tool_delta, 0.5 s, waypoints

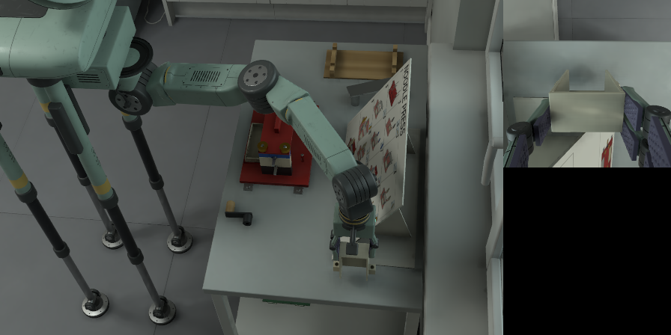R 73 1434 823, 0 100 0, -99 0 15, 63. Base. Camera 1560, -9 80 59, 99 11 0

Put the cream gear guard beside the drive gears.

R490553427500500500490 B500500500
